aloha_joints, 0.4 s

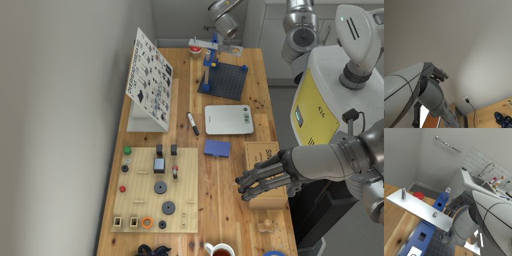R joints 83 123 -117 123 -123 78 -37, 248 -640 217, 11 -6 -99, -43 -90 0, 43, tips 14 20 134, 26 79 135, 8 79 136, -11 46 61. L joints 64 109 1 132 -86 85 -123, 384 287 659, 49 3 -87, -87 -1 -49, 104, tips 9 10 133, 25 -112 135, 6 -113 135, -11 -113 131. Torso joints 921. Base. Camera 571 541 1229, -9 -58 -81, -99 16 0
[1.122, 1.894, 0.023, 2.309, -1.504, 1.482, -2.141, 1.00, 0.009, 0.010, 0.133, 0.025, -0.112, 0.135, 0.006, -0.113, 0.135, -0.011, -0.113, 0.131, 1.442, 2.146, -2.046, 2.143, -2.144, 1.355, -0.648, 0.42, 0.014, 0.020, 0.134, 0.026, 0.079, 0.135, 0.008, 0.079, 0.136, -0.011, 0.046, 0.061, 0.921, 0.000, 0.000, 0.000]

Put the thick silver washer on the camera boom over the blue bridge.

[1.115, 1.886, 0.036, 2.309, -1.506, 1.492, -2.141, 1.00, 0.009, 0.010, 0.133, 0.025, -0.112, 0.135, 0.006, -0.113, 0.135, -0.011, -0.113, 0.131, 1.445, 2.164, -2.026, 2.148, -2.134, 1.370, -0.670, 0.48, 0.014, 0.018, 0.134, 0.026, 0.083, 0.135, 0.007, 0.084, 0.136, -0.011, 0.043, 0.070, 0.921, 0.000, 0.000, 0.000]
